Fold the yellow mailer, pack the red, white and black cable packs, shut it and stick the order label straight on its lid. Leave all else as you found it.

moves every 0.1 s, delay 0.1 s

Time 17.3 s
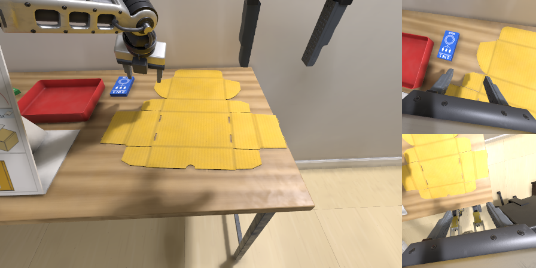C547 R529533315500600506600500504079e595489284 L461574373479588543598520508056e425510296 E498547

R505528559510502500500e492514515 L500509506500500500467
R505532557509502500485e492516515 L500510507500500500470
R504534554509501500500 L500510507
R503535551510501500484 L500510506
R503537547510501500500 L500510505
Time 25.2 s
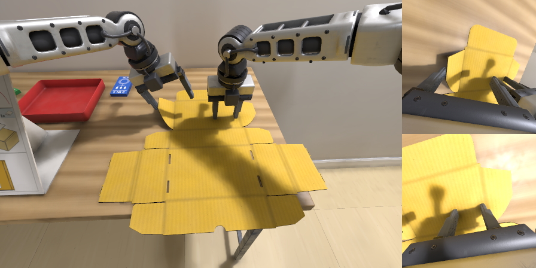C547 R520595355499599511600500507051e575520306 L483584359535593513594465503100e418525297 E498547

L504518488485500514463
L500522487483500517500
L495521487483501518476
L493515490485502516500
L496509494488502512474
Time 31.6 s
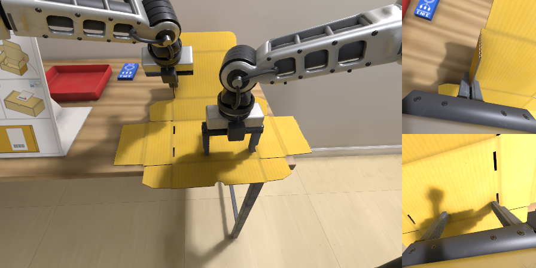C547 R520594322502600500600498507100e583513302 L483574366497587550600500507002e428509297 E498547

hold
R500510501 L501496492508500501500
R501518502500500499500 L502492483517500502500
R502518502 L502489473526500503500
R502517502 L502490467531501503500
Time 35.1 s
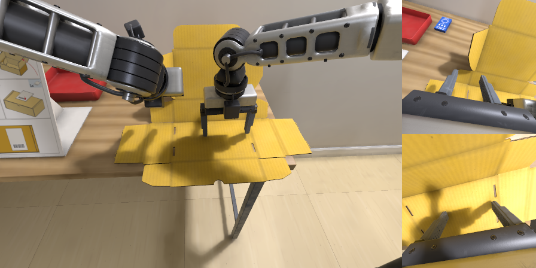C547 R519593337503600500600497507100e578516304 L478567346495568573600500507050e419497289 E498547

R500517504
R502517503
hold
R502516502
hold
hold
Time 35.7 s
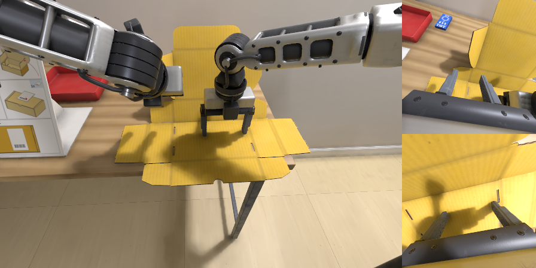C547 R518595339500600500600500508099e578519306 L478567346495569572600500507050e419497290 E498547

hold
hold
L499503503
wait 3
L479507512492504493487
L460513521484508485474
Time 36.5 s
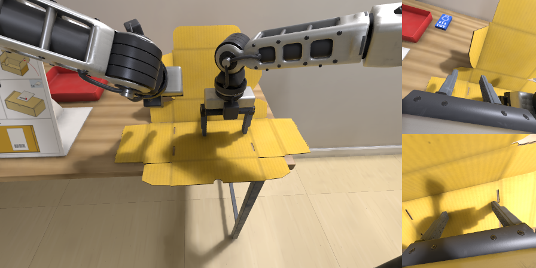C547 R518595339500600500600500508099e578519306 L478567346495569572600500507050e419497290 E498547

L458517523481509481500
L471518520481510481487
L483519518482510481500
L491520516483510482489
L498522514483510483500
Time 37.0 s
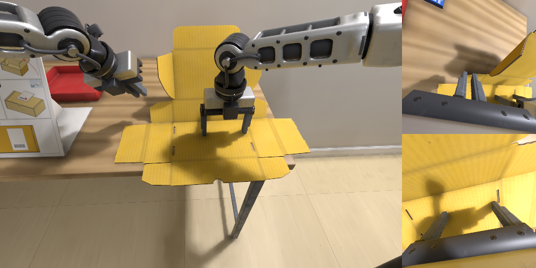C547 R518595339500600500600500508099e578519306 L462575356529584545595469496011e398509281 E498547

L505524513485509485500
L520528511491505490500
L531529507
L526517492498501500500
L514502476498500500500e494490495
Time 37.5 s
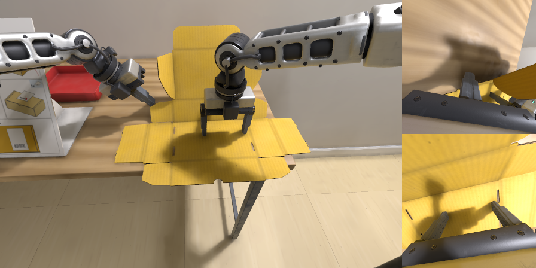C547 R518595339500600500600500508099e578519306 L468588361552582524585448494000e403525289 E498547

L511497465498500500500e488482489
L515498464e490485490
L521500471e498488496
Re492500502 L527502480
L531505490
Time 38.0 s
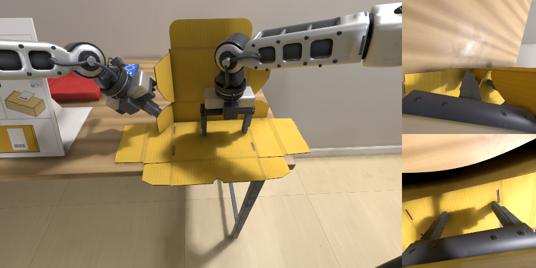C547 R518595339500600500600500508099e578519306 L477587345552583522585448495000e400519285 E498547

L532508500
L528512512
L522513520
L513511517
L504505506500500501500
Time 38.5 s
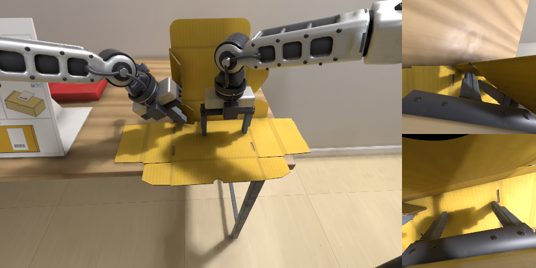C547 R518595339500600500600500508099e577518306 L492590346552583522585448495000e410519293 E498547

L496499482500499507500
L493495460500497513500e505455492
L492492448500497516500e506452489
L492495445502496516500e506464490
L496499446505495517500e512478497
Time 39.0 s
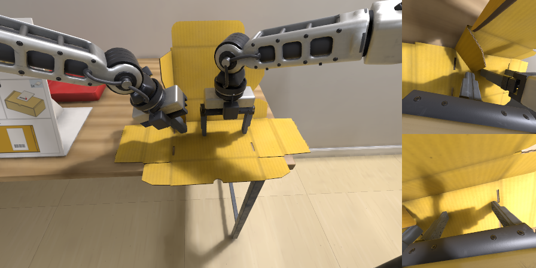C547 R518595339500600500600500508099e577518306 L491589333538590523592461497000e413506291 E498547

L501501448509494518500e529482505
L506503450512493519500
L508506451513493518500
L506512457514494513500
L503516465514496507500
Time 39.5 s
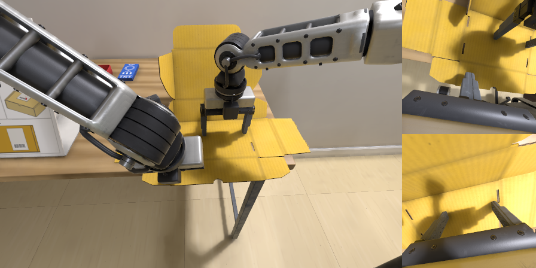C547 R518595339500600500600500508099e577518306 L492589304504591542600494504000e433496294 E498547

L501513478510498503500
L500508489505499501500
L500504497
L500502500500500500500
hold
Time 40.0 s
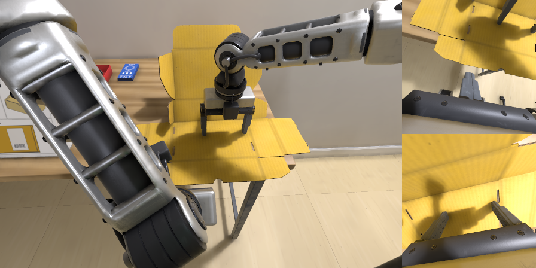C547 R518595339500600500600500508099e577518306 L493594293496583556600500507000e454501297 E498547

hold
L499510508501500500500
L499519514503500501500
L499523517
L499519516
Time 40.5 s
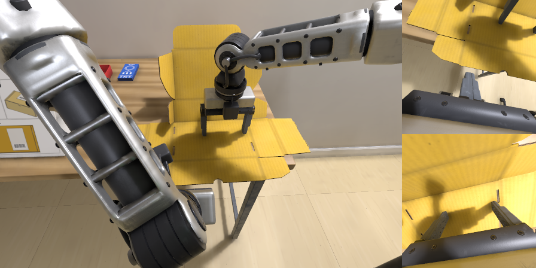C547 R518595339500600500600500508099e577518306 L493598295496581558600500507000e455504298 E498547

L499504510
L500488504e494486496
L500479503498500499500e488478493
L500479505496500499500
L499479510493500500500
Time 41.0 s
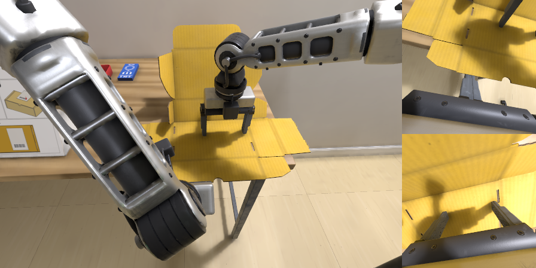C547 R518595339500600500600500508099e577518306 L493597299496582558600500507000e453501298 E498547

L499480513491500500500
L499482516488500499500
L500484518484500499500
L500484522480500499500
L499484526478500498500
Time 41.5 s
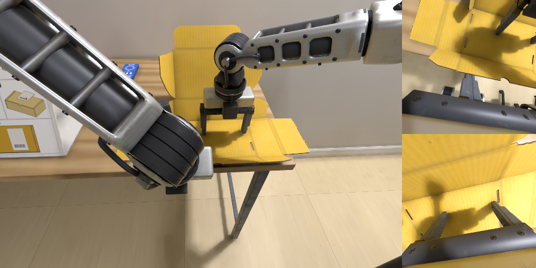C547 R518595340500600500600500507100e577518306 L492587304497592540600501507000e438493293 E498547

L496490530482500498500
L493498532488500498500
L489506531492500499500
L488512529495500500500
L490517523
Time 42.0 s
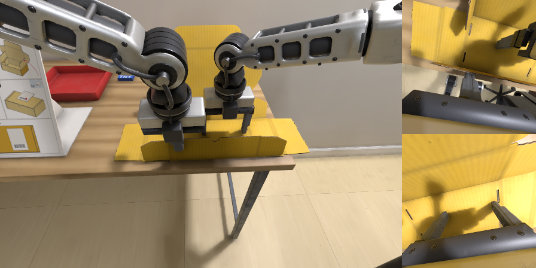C547 R518595340500600500600500507100e577518306 L489583317500599513600499507000e426499293 E498547

L493518518
hold
L497505504
L502495494
L507485484499499501500e504485495
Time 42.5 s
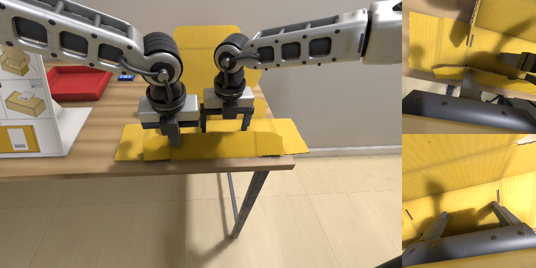C547 R518595340500600501600500507100e577518306 L487587323500599511600499506000e425503295 E498547

L512485474498500500500e506484495
L512490470496500500500e505489496
L508497472493500500500e502497499
L501501477491500498500e495503500
L485504485494500493500
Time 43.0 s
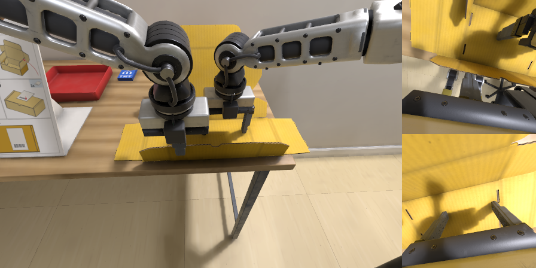C547 R518595340500600500600500507100e577518305 L492581310500600506600500507000e427497293 E498547

L470506491498500487500
L467509495500500484500
L472513498501500483500
L479522501501500480500
L484528504501500480500
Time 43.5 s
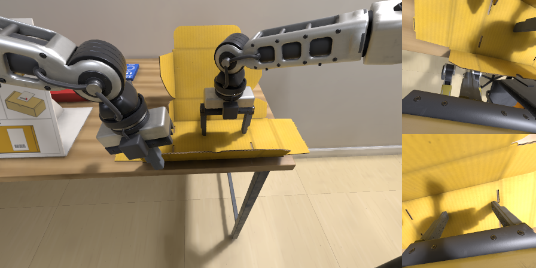C547 R518595340500600500600500507100e577518305 L479585305522597502597478507000e403506284 E498547

L489520515500500487500
L494508528e499508501
L502502535
L509501536
L519501531
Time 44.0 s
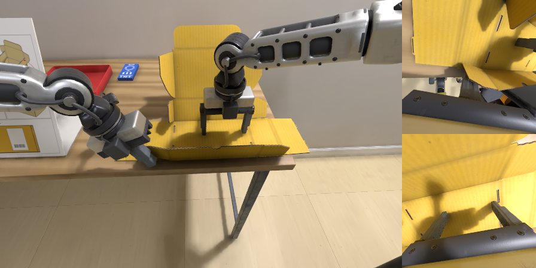C547 R518595340500600500600500507100e577518306 L475592314541591503591459506000e394516279 E498547

L526501525
L532501513
L534500501
L530501490e519491511
L523501483
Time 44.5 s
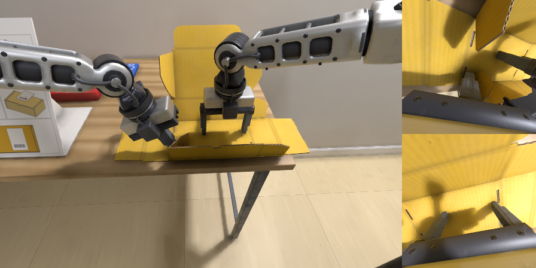C547 R518595340500600500600500507100e577518305 L488592323540591502591460506000e407517290 E498547

L513501486
L505498495500500500500
L496483508502500504500
L488464520504500508515
L479458524507499512500
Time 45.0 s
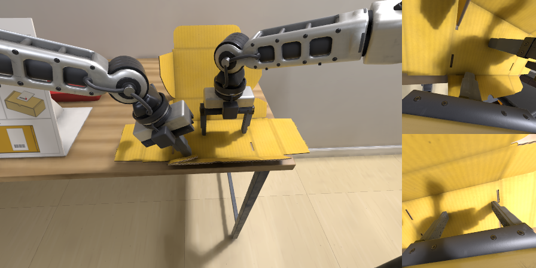C547 R518595340500600500600500507100e577518305 L494589319538592504592461506000e411512291 E498547

L470466521509499514540
L455479517506498517540e493476485
L444493513501498517540e489485485
L443510511499498512539e482499487
L450526508499499507516e479510490
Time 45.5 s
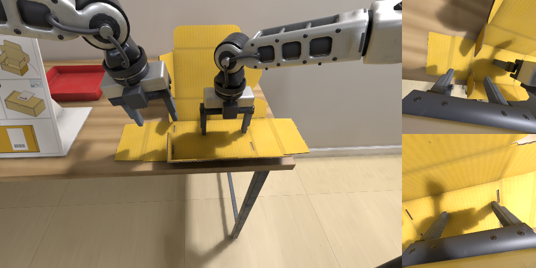C547 R518595340500600500600500507100e577518306 L475573328513598515599486505084e408499285 E498547

L467537505500500504500e487515498
L485541502500500503500e497516505
L495531501e502511506
L498518501
hold
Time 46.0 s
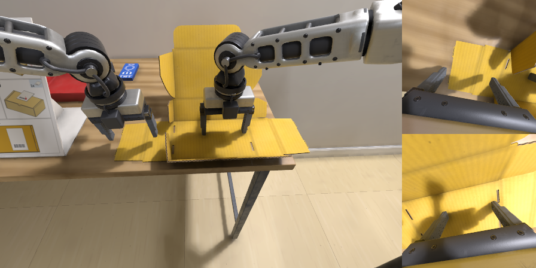C547 R518595340500600500600500507100e577518305 L460589330505599514600494506100e403506284 E498547

hold
L500501502
hold
hold
L499501504
L499502506499501500500
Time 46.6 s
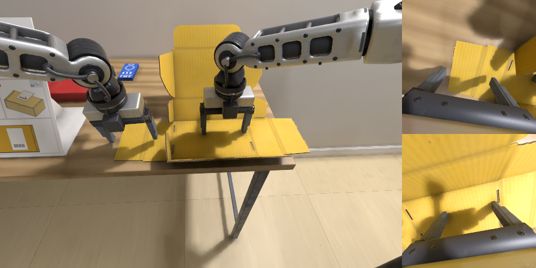C547 R518595340500600500600500507100e577518305 L459591330505599515600494506100e403507284 E498547

L500509505e500510504
L502515503e499516505
L507512502500500500500e502513506
L511504502e508504507
L510498502
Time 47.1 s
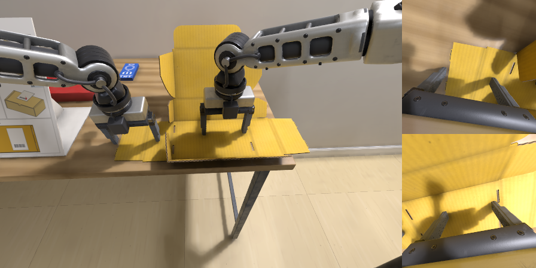C547 R518595340500600500600500507100e577518306 L461595331504599514600495505100e404511286 E498547

L506492502
L506486502
L508483502
L510481502
L513480502500501497500
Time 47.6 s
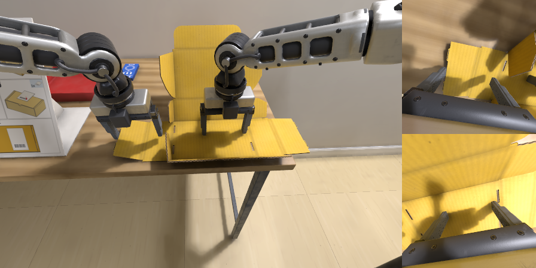C547 R518595340500600500600500507100e577518305 L462589332503599514600496505101e405509287 E498547

L515482502501501495500
L512487502501501494500
L496496501500501492500
L480507500500501492500
L478524500500501493500
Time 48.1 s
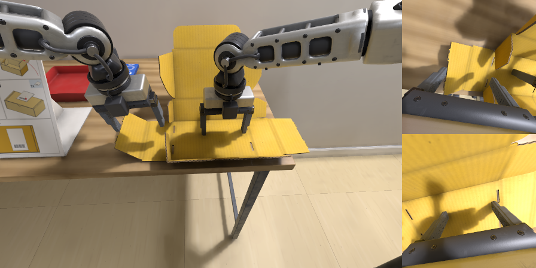C547 R518595340500600500600500507100e577518306 L464582332512598514599487504100e403507284 E498547

L488534500500501494500e487517494
L501527501500501496500
L510510502500501497500
L511495502500500496500
L507486501500500494500
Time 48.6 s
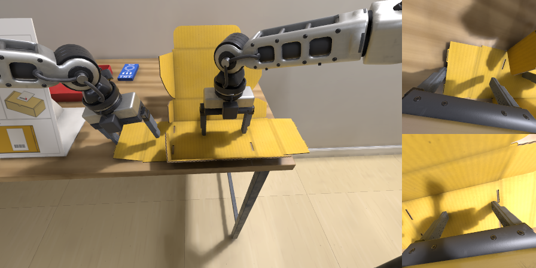C547 R518595340500600500600500507100e577518305 L462592331520597515598479502100e397514282 E498547

L508481501501502491500
L510481501500502491500
L511487505497501496500
L510495507494500502476
L506503504492499509500
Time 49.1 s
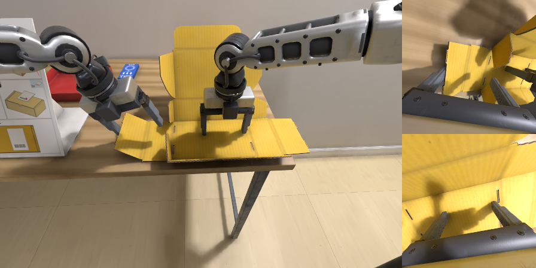C547 R518595340500600500600500507100e577518306 L465584332529595513595470502100e395514280 E498547

L502507500492499515460
L497507499492499519469
L494505500494500519460e530486516
L495502501496500512460
L498501501498500505483
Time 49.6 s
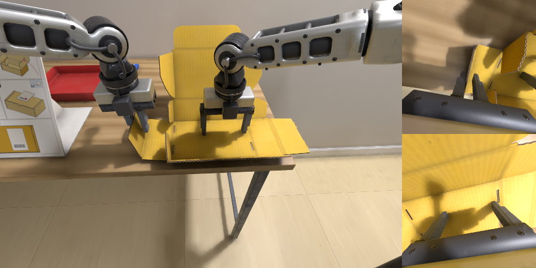C547 R518595340500600500600500507100e577518305 L465586332502600501600498505005e409509289 E498547

hold
hold
hold
L499490501
L502478501
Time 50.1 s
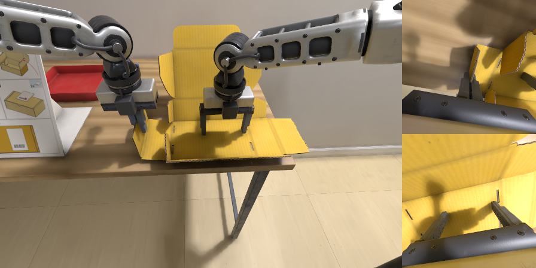C547 R518595340500600500600500507100e577518305 L465586332502600500600498506002e410508290 E498547

L509471501499500503500
L515470502499500505500
L524472502499500509500
L529476502499500512500
L532482502499500514500
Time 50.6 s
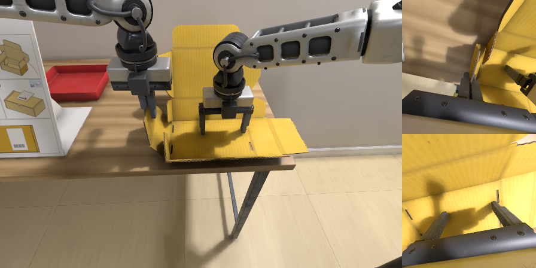C547 R517595340500600500600500507100e577518305 L475573332495600499600505506002e418502291 E498547

L530487502500500514500e552489509
L520486502500501509500e534492504
L506487501e511493499
L490491500501500502500e495494497
L480496500500500504500e489495496
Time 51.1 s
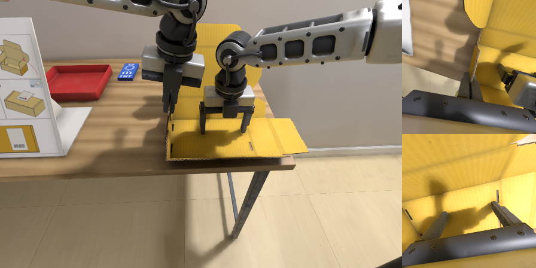C547 R517594340497600500600503508100e578518305 L483570333479598498598521506002e437499296 E498547

L475501500500500505500e488497496
L474510500500500504528e487499496
L477506500501500500500
R505514499 L483499500501500494540
R504503500500501496500 L489492501500501490500
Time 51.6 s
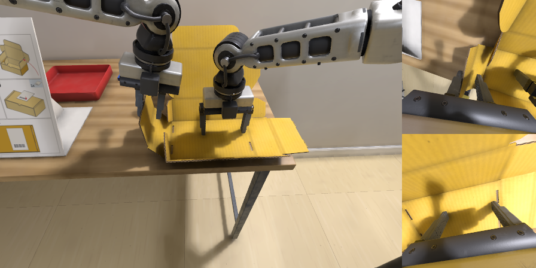C547 R518595340500600501600500508099e577518305 L471573332478598499597522506044e429499294 E498547

R504488499499502497466 L493486501500501489509
R508469495499502504500 L499475500500500489500
R513454488500501512460 L509470500500500490511
R524455478500500515465 L532483504500500493500
R531464471499500514460 L552503507500500496515e535501515
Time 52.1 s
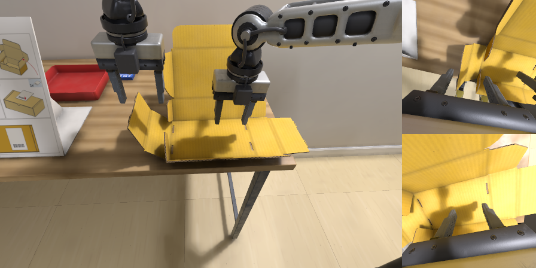C547 R522581336490600500599510506045e585513301 L472562332497600500600503506070e417497288 E498547

R535478464499500513482 L556520509500500498500
R536490458499500512489 L549529509501500499512
R536499453499500510500 L536538509
R534506451499500509494e545516445 L525545509500499501503
R525516458499499508500e534520452 L513551507500499502500
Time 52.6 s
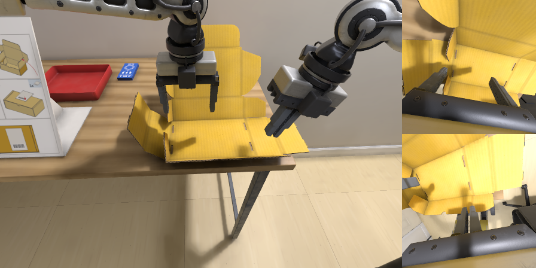C547 R541573315469595499595531505000e616515279 L496576337500600500600500506100e437503297 E498547

R515527470499499507500e522521465 L506553504500500503500
R507542489499500505500e507517487 L501546502
R501548507499500503500 L500534501
R500532526 L499518501
R500513541 L498518501
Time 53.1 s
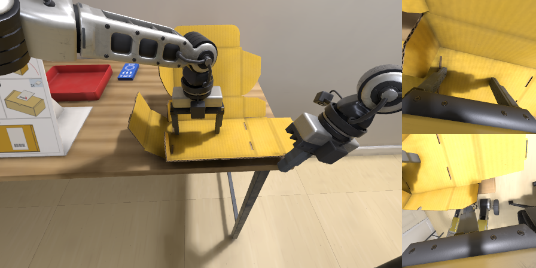C547 R547591308459591498591541506000e626524267 L500595339499600500600501506099e444516302 E498547

R495505546
R490511542
R479515530
R469515525e475499532
R466503510e477493525
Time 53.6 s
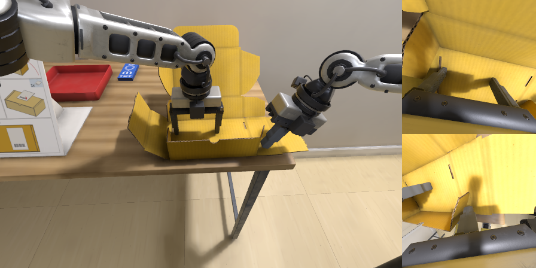C547 R540592326459591497591541506000e617524281 L499595339500600500600500506099e443516302 E498547

R467499498e483493517
R472500487 L499517500
R479500481
R489501486
R497498496500500500500
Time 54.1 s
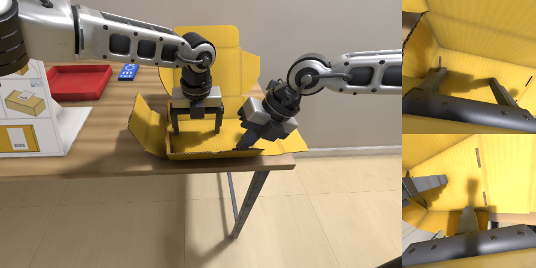C547 R525591321460591498591540506000e609522289 L499595339500600500600500506099e443516302 E498547

R505480509502500497500
R511460524506501493500
R518456532511501490500
R525465534513501488500e500476494
R536478541513502488500e501483494
